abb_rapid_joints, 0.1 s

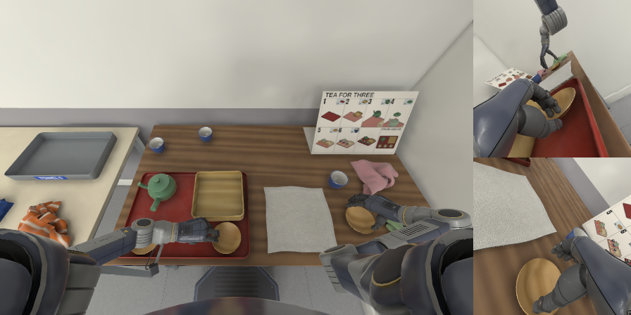R joints 51 19 22 77 31 -104 -100, 316 -474 55, 2 1 -100, 83 56 2, 90, tips 15 -6 125, 21 100 126, 4 99 125, -12 100 121, -28 98 106. L joints 89 53 -147 90 -35 41 48, 241 85 30, 5 -53 -85, -8 84 -53, 8, tips 15 -34 126, 24 -56 126, 7 -57 125, -10 -43 56, -22 -42 51. Torso joints 681. Base. Head 0 54. Camera 105 0 732, 58 0 -81, 0 -100 0
T_ROB_R: MoveAbsJ [51.2,19.3,21.6,77.4,31.0,-104.3,-99.9], vmax, fine, tool0;
T_ROB_R: g_MoveTo 90.3;
T_ROB_R: Set_thumb [15.0,-5.8,124.6];
T_ROB_R: Set_index [21.1,99.7,125.6];
T_ROB_R: Set_middle [4.0,99.3,125.3];
T_ROB_R: Set_ring [-12.4,99.8,121.3];
T_ROB_R: Set_little [-27.7,98.2,105.6];
T_ROB_L: MoveAbsJ [88.9,53.3,-146.8,89.8,-34.5,40.5,48.0], vmax, fine, tool0;
T_ROB_L: g_MoveTo 7.7;
T_ROB_L: Set_thumb [15.3,-34.0,125.8];
T_ROB_L: Set_index [24.0,-56.4,125.6];
T_ROB_L: Set_middle [6.5,-57.0,125.0];
T_ROB_L: Set_ring [-10.2,-42.8,55.5];
T_ROB_L: Set_little [-21.9,-41.8,50.6];
Set_torso [680.5];
Set_base [0.0,0.0,0.0];
Set_head [-0.1,54.5];

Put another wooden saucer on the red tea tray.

T_ROB_R: g_MoveTo 90.6;
T_ROB_R: Set_thumb [15.2,-6.1,124.5];
T_ROB_R: Set_index [21.2,99.6,125.7];
T_ROB_R: Set_middle [4.0,98.9,125.1];
T_ROB_R: Set_ring [-12.4,99.9,121.3];
T_ROB_R: Set_little [-27.6,99.7,104.7];
T_ROB_L: g_MoveTo 22.1;
T_ROB_L: Set_thumb [15.3,-27.6,124.7];
T_ROB_L: Set_index [23.9,-64.6,125.7];
T_ROB_L: Set_middle [6.5,-63.6,125.0];
T_ROB_L: Set_ring [-10.2,-41.2,60.7];
T_ROB_L: Set_little [-21.4,-40.2,55.1];
Set_base [-0.1,0.1,0.0];
